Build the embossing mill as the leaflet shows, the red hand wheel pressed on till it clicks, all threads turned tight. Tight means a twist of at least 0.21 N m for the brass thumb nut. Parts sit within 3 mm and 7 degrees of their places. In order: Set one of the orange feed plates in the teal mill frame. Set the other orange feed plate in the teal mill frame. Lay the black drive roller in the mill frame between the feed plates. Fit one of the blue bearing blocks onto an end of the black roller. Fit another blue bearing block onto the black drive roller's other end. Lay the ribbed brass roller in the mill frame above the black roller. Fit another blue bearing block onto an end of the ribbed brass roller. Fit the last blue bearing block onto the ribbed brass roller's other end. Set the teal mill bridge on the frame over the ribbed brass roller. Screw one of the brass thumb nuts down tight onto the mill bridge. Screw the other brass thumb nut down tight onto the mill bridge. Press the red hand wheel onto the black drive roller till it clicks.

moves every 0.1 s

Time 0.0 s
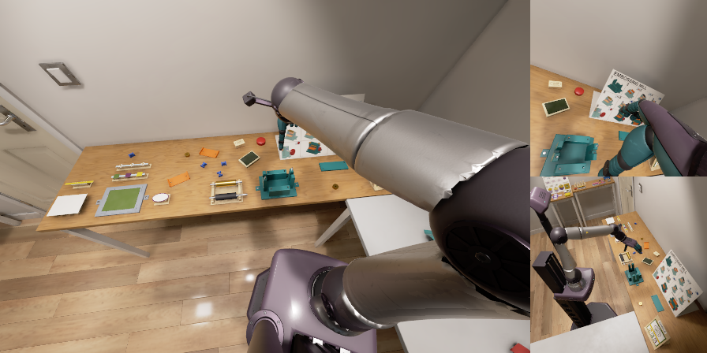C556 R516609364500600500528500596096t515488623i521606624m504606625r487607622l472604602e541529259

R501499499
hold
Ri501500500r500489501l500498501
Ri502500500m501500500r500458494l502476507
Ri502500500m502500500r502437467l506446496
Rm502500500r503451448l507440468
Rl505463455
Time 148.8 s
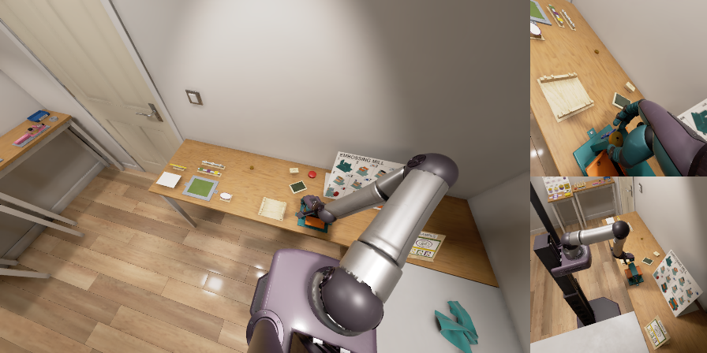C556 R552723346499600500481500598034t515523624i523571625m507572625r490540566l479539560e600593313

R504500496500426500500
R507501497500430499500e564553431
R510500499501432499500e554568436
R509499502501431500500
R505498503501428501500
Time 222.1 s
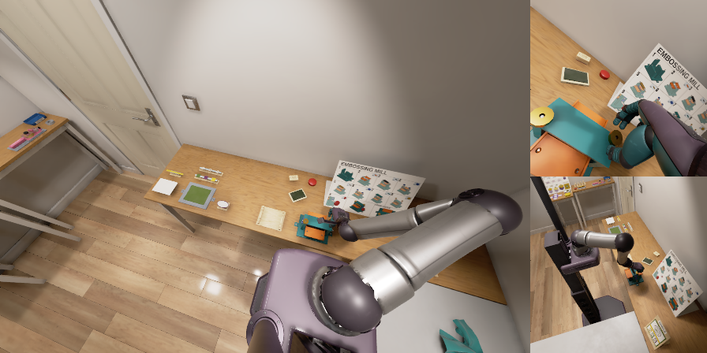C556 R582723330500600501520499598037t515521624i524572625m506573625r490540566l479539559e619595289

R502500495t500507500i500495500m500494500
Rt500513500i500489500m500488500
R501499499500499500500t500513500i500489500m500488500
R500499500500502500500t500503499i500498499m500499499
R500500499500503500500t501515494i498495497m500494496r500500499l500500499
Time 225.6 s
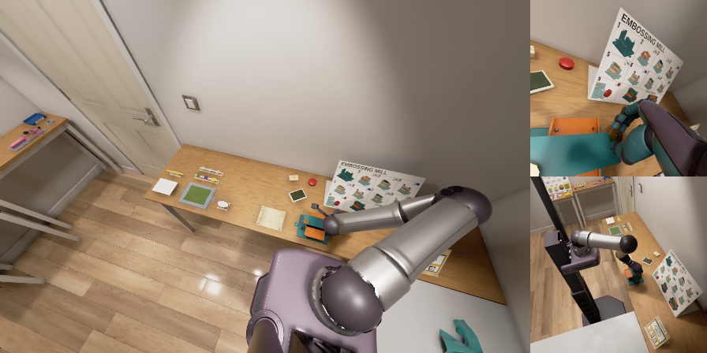C556 R582723329500600501575500566018t511531624i524562625m505565625r490543556l478542551e618603295

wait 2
Rt513527489i497489496m500486494
Rt505510498i499496499m500495499
Rt500499500i500501500m500501500
R501499499t500497500i500503500m500503500
Rt501496500i500505500m500505500
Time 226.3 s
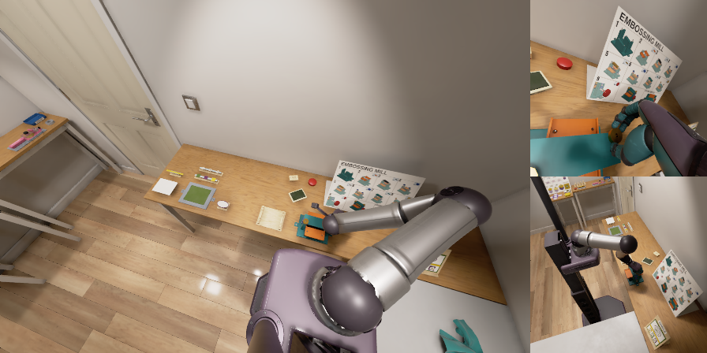C556 R583723329500600501576500565024t511527624i524565625m505568625r490543556l478542551e618604295

R500499499500501500500t503491500i500510500m500508500r500500503l501498502
Rt504492500i499508500m501504500r500499504l501497503
Rt503496500i499503500r500498507l500498505
Rr500499504
Rt501501500r500500504l500500502
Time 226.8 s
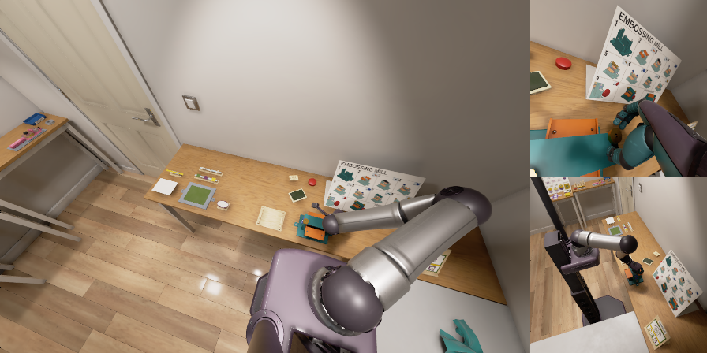C556 R583723329500600501577500564037t515520624i523572625m506573625r490541563l478539557e618604295

Rr500500502l501500502
Rt500501500r500500502
Rr500500502l501500502
Rl500500502
R500498499r500499501
R500492499
R500484500t500493500i500507500m500506500
R499474507499497499500t500485500i500516500m500515500
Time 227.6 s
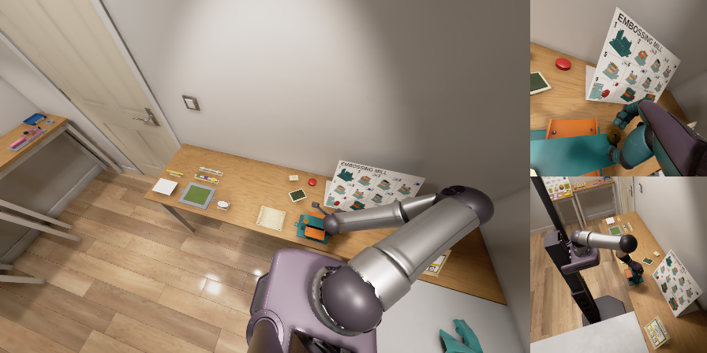C556 R583721329500600500577500564039t515520624i523574625m506574625r490540566l479539559e618602295

R498469518498492498500t500486500
R497476536497486497500i500508500e482467512
R495488552496482496500e478478521
R495500560495479494500e476491528
R494508561495477494500
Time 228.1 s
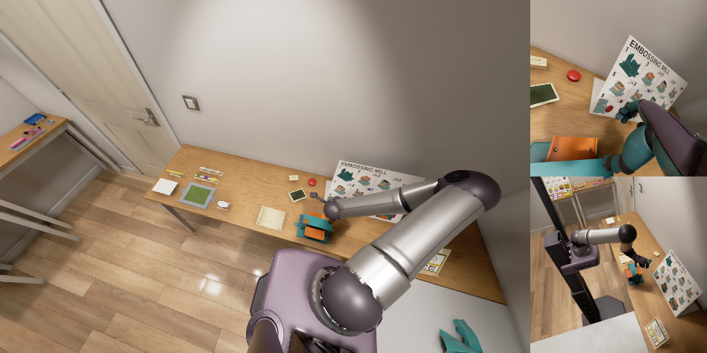C556 R582714343504600496564500577067t515506624i524588625m506587625r490540566l479539560e611591300

R494513558496476493500
R494516554497476493500
R494519551497477493500e477514529
R494520549497477492500e478516527
R495522548498477492500
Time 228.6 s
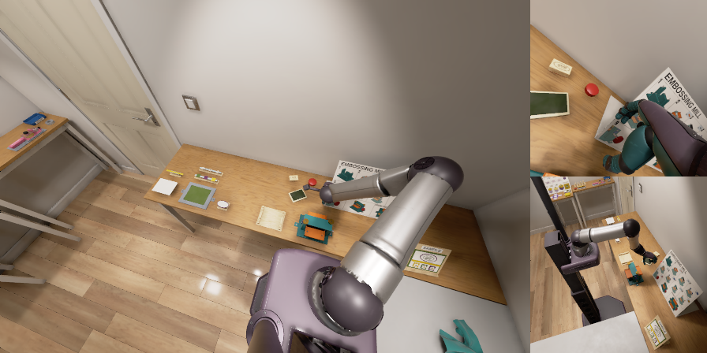C556 R580720363514599494540500592067t515506624i524588625m506588625r490540566l479539560e602594312

R494522548499476492500
R494524547499476492500
R494525548499476492500
R494527549500476492500e478531521
R494528551501477492500e477535520
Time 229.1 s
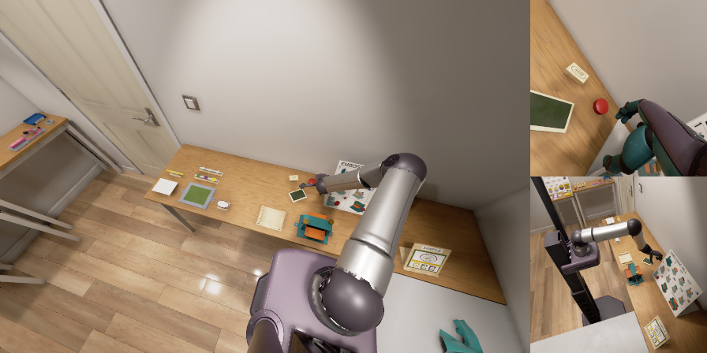C556 R579729383526596497508500600067t515506624i524588625m506588625r490540566l479539560e592603322

R494530552501478493500e477540518
R494530551501480493500
R495525543501484494500
R496518532502488496500
R498510519
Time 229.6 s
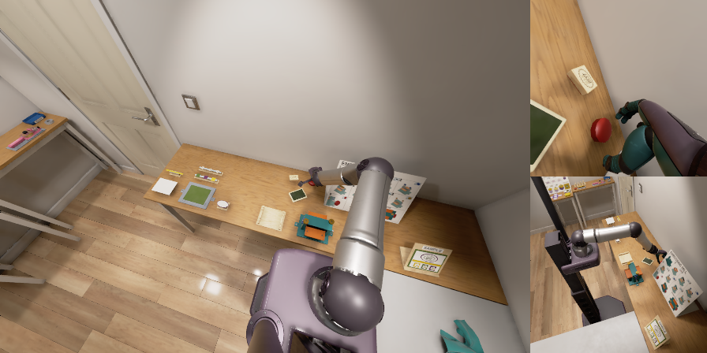C556 R577740403536593507479501598067t515506624i524588625m506588625r490540566l479539560e582616328

hold
hold
hold
hold
hold
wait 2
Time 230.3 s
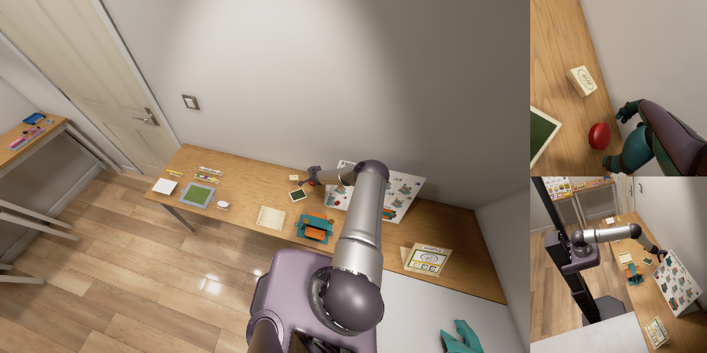C556 R576742406536593509477500597067t515506624i524588625m506588625r490540566l479539560e582619328

R501499499
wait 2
R500508498
R499516497500500499500
R498523497
R499524497t500507500i500493500m500494500
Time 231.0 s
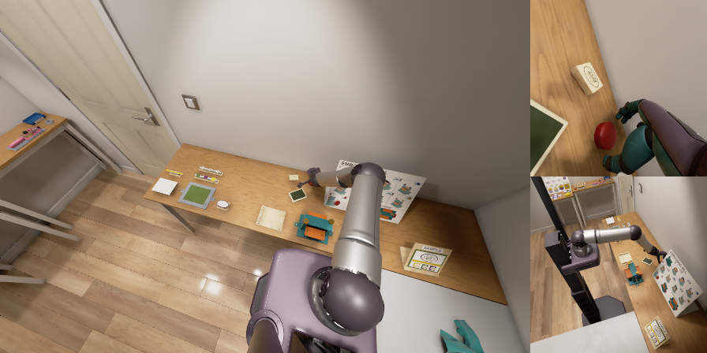C556 R576747406536593509477500597067t515506624i524588625m506587625r490540566l479539560e581622329

R500518498t500513500i500487500m500488500
R500511498t500513500i500487500m500488500
Rt500503500i500499500m500499500
R500502498t501511499i500496500m500497499r500500498l500500499
Rt502522496i499491499m500492497r500500497l501500497
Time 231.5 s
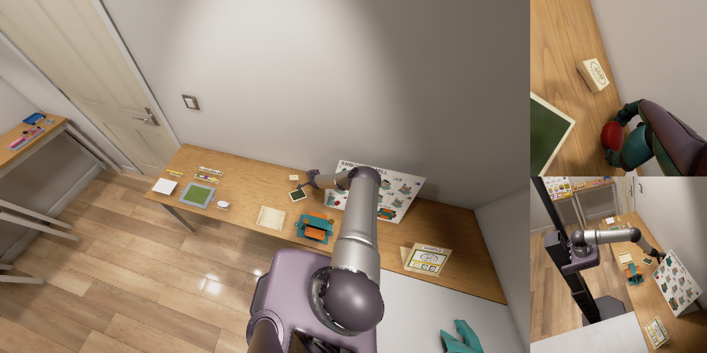C556 R576750406537593509477500597048t514516624i524578625m506579625r490540565l478539559e580627329

Rt503528494i499487498m500488497r500500497
Ri499487498r500500497l501501497
Rt503529493i499484497m500485496r500500497
Rr500500497l500500498
Rr500500497l500500498
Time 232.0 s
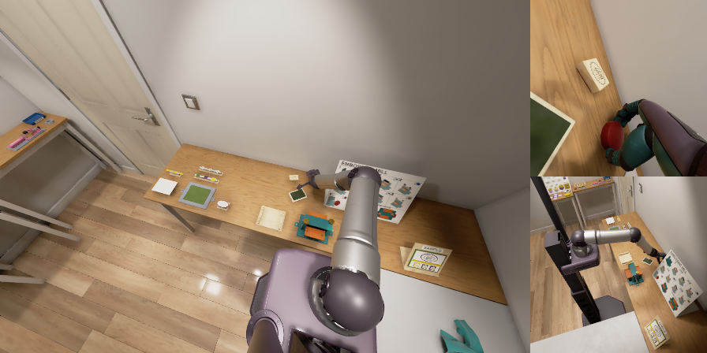C556 R576750406537593509477500597046t515517624i524577625m506577625r490540560l479539555e580627328

R500497499m500486497l500501498
R500489499r500501497l500501498
R499479494499500502500
R498468487499501503500
R498464472498503508500t504529493i497484497m499489497r499501499l500501499
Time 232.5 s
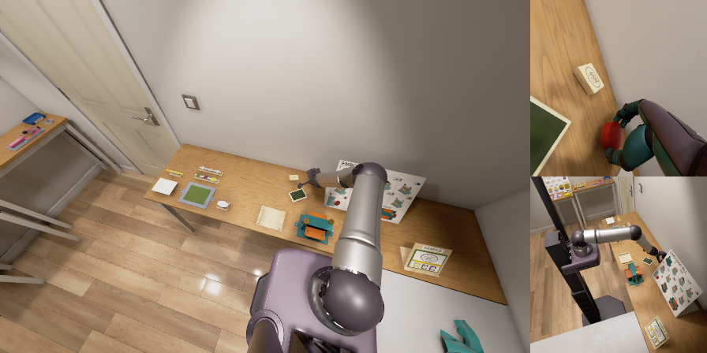C556 R576744404535593508477500597045t514517624i525577625m507576625r490541557l479540552e582622328

R497464456497504513500e543460476
R499466444496506518500e556465464
R503468439496507521500r500502499e563472453
R507468440496508523500
R511470443497508524500
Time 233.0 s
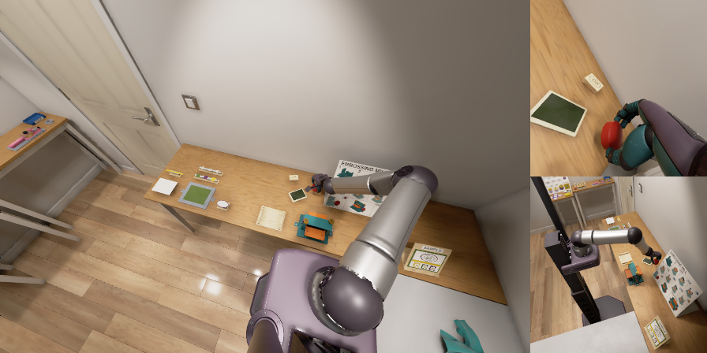C556 R575731383512599502486500599045t515517624i524578625m505576625r490543556l478541551e602608315

R514471446497508524500
R516472448497508524500
R518473450498508524500
R520474452498508525500
R521475453499507525500
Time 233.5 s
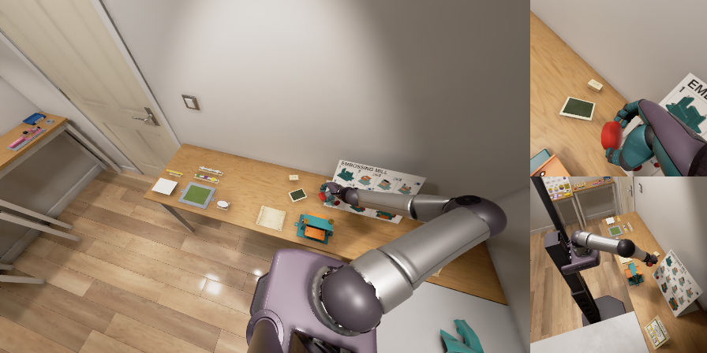C556 R581721363479598499497500600045t515517624i524578625m505576625r490543556l478541551e621604289

R521475454500507525500
R521476454500508524500
R521477454501508524500
R521479453501508524500
R521482452502508524500e506505437
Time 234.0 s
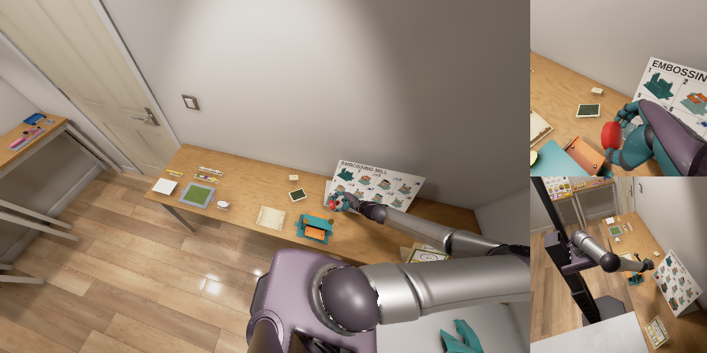C556 R588711346449586504507500600045t515517624i524578625m505576625r490543556l478541551e630604260

R522488450502508524500e503509439
R523495448503508524500e500516441
R523508449503508524500
R520524452504507524500
R517540459504507524500
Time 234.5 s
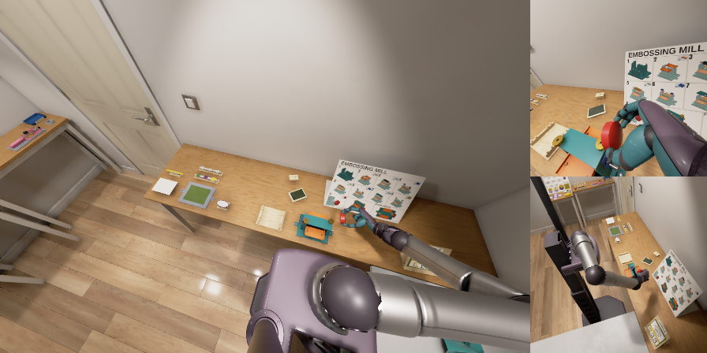C556 R595711329427567513517500598045t515517624i524578625m505576625r490543556l478541551e630612238

R512555469505507523500
R508564479505507522500
R503568488505507520500
R500562494504506516500
R498549498502504510500
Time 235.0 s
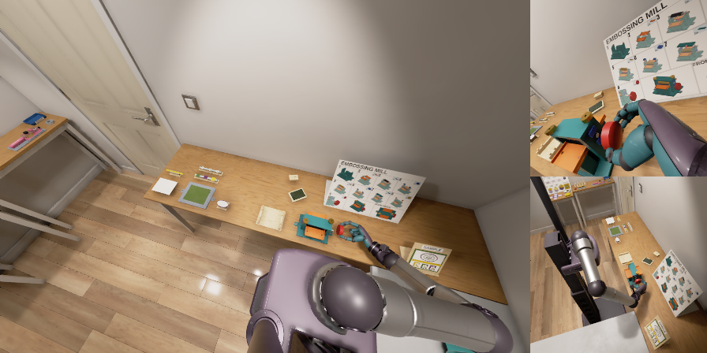C556 R599735321412540525527500596045t515517624i524578625m505576625r490543556l478541551e626642234

R498533499501502505500
R499518499
hold
hold
hold
hold
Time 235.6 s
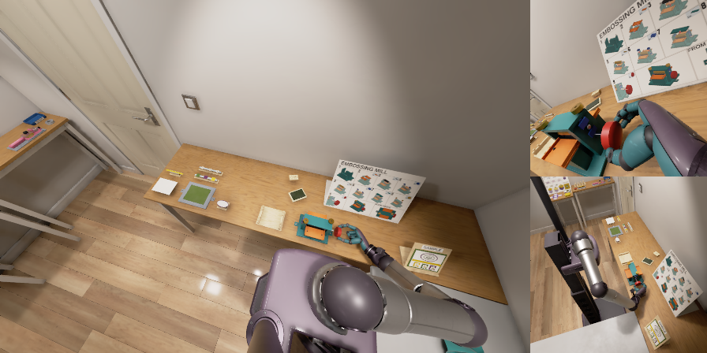C556 R598742320411538526528500596045t515517624i524578625m505576625r490543556l478541551e623651237

Rt502528493m501489498
hold
hold
hold
hold
R498499500
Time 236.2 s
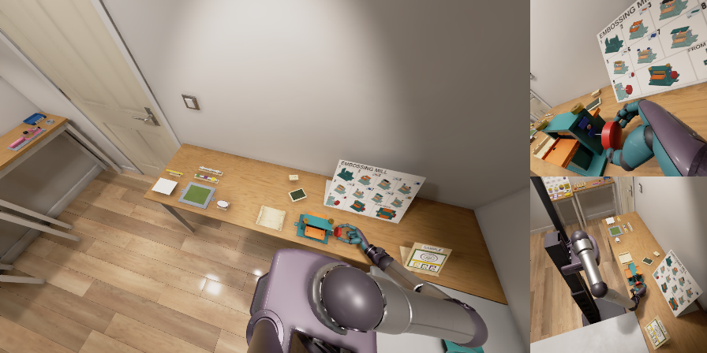C556 R599742320411538526528500596044t514517624i524577625m506576625r490543556l478541551e623651237

R498500501
hold
Rt504528493i497483497
hold
hold
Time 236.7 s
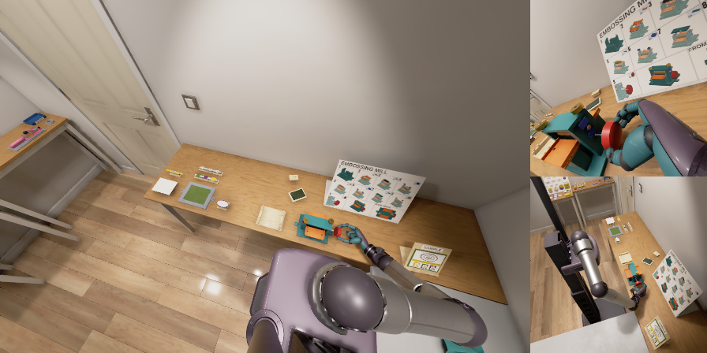C556 R598742321411538526528500596045t514517624i524578625m506576625r490543556l478541551e623651237

R498499499500500499500
R498498499499501498500
R497498500499501496500
R496497500498502493500
R494497500498503492500
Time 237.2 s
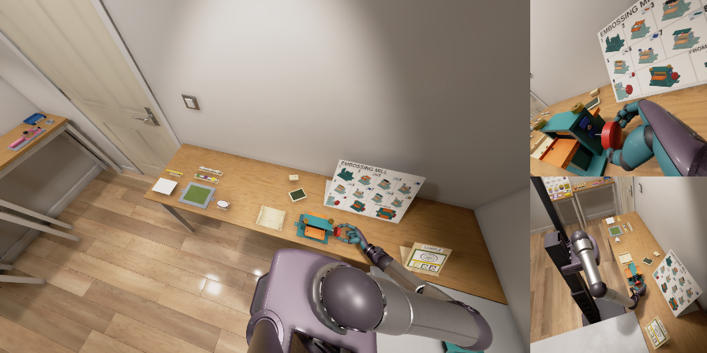C556 R598742321413542527530500596045t514517624i524578625m506576625r490543556l478541551e623649235

R494497500498503491500t505528492
R494497500498502493500
R493497501498502494500
R492498502
R492499502
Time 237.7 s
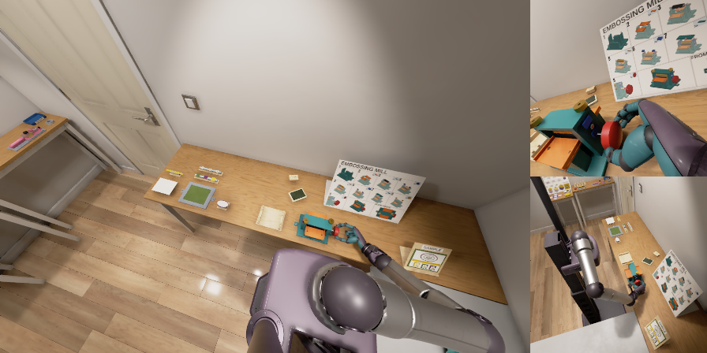C556 R595741321418550528533500595044t516518624i524578626m506576625r490543556l478541551e624646231

R492499502
R492499502500500499500
R491499502t502528493
R491499502
R491499502
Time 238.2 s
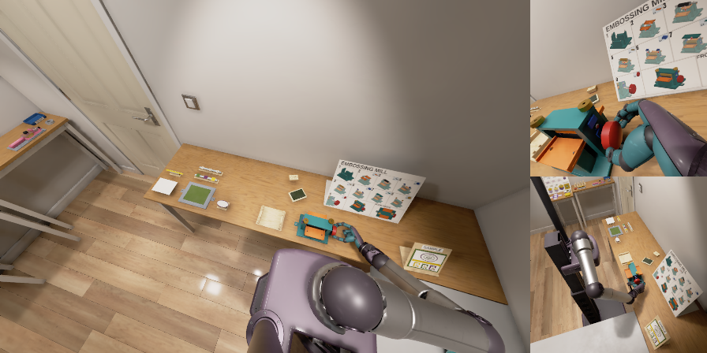C556 R592741322419551528533500595044t515518624i524578626m506576625r490543556l478541551e623646231

R492500502
R492499502t503527493
R491500502
Rt503526494m501490497
hold
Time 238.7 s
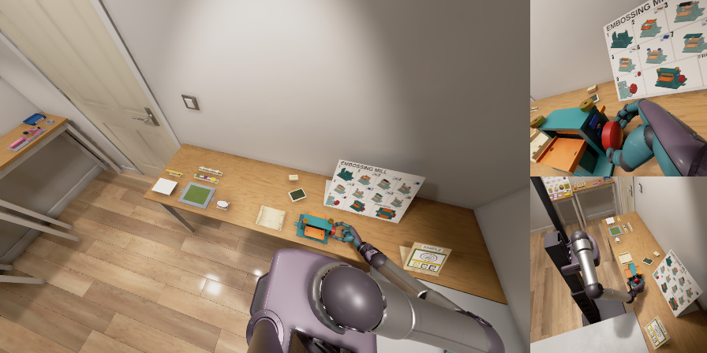C556 R591741323419551529533500594045t514518624i523578626m506576625r490543556l478541551e623646230

hold
R497499500t504527493m500489497
R501499499500500500500
R504499498
R505499498
R505499498
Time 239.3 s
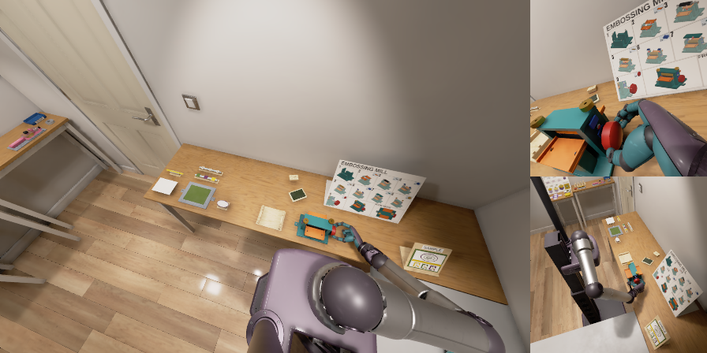C556 R592741322419551528533500594044t514518624i523578626m506576625r490543556l478541551e623646230

hold
hold
R500499500
hold
hold
R500499499
R499500500
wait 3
Rt504527494m501490498
R501499499t502513498i499492499m500495499
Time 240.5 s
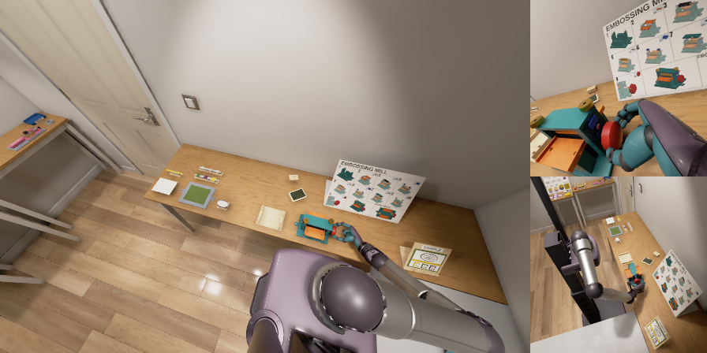C556 R592741322419551528533500594045t515517624i524578626m506576625r490543556l478541551e623646230

R503499499t500499500i500501500m500501500
Rt500498500i500502500m500503500
R503499499t500496500i500504500m500505500
R501499499t500489500i500511500m500510500r500498502l500499502
Rt500490500i500508500r500499504l501497503
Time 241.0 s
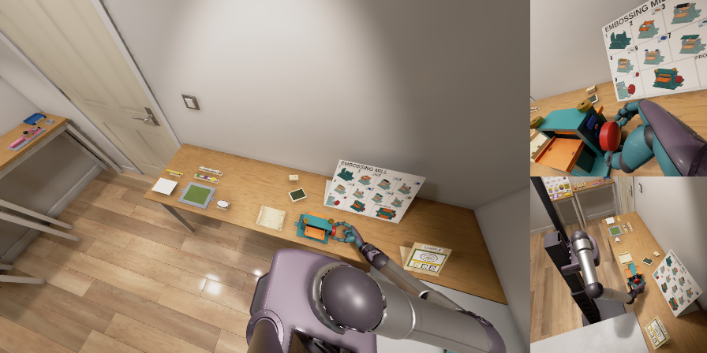C556 R593741322419551529533500594062t515509624i524587626m506584625r490542557l478541552e623646230

Rt500494500i500504500r500497504l501498505
Rt500499500i500499500r500499505
Rr500500504l500500503
Rr500500504
Rr500500502l500500502
Rr500500502
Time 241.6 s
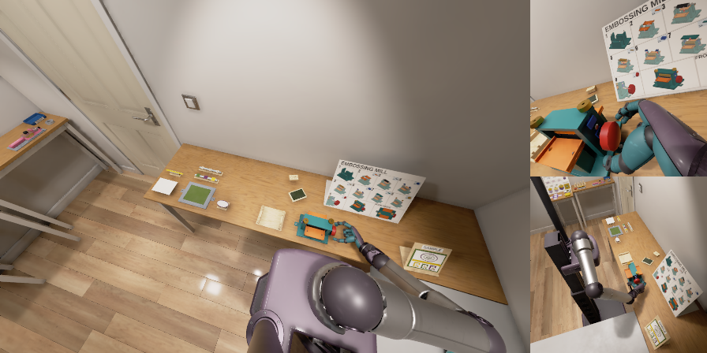C556 R593741322419551529533500594066t514506624i524587626m506587625r490541564l478539558e623646230

R502496499r500500502l500500502
R506491498
R510479497
R512467496
R511454496l501500500
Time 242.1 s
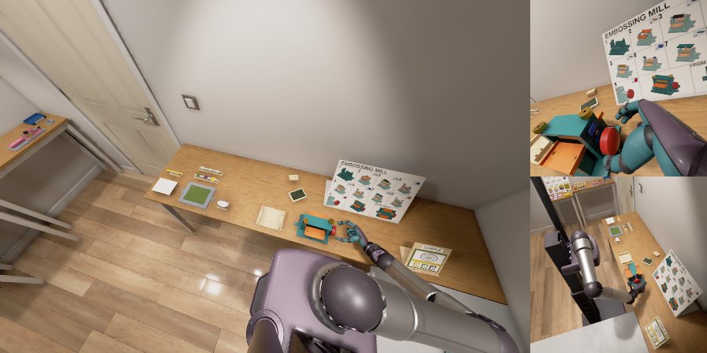C556 R596734321419551529533500594066t514506624i524587626m506587625r490540566l478539560e625641229

R508445497
R505442498
R504443498
R503451498
R502462499
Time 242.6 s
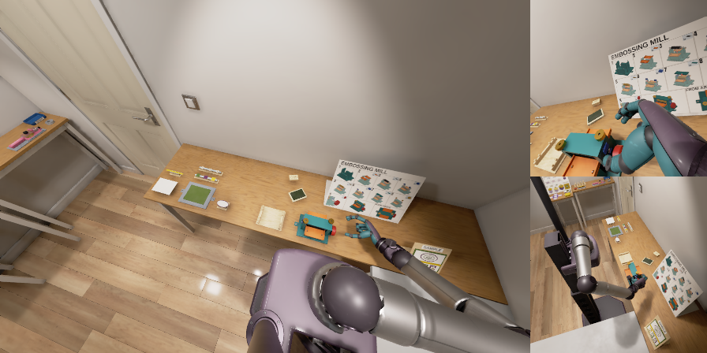C556 R599713320419552529533500594066t515506624i524587626m506587625r490540566l479539560e627623224

R501475499
hold
hold
hold
hold
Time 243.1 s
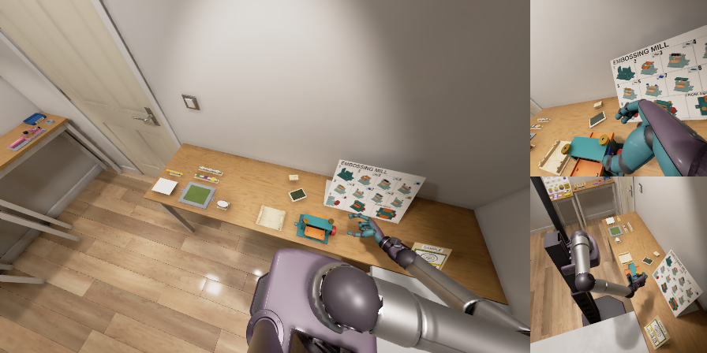C556 R599708320419551529533500594066t515506624i524587626m506587625r490540566l479539560e627617223

hold
hold
hold
hold
hold
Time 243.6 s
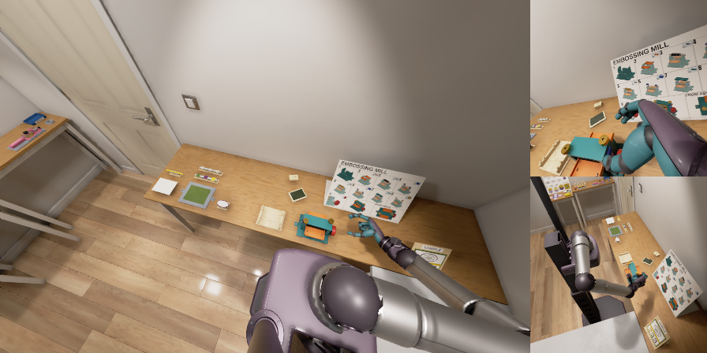C556 R599708320419551529533500594066t515506624i524587626m506587625r490541566l479539560e627617223

done
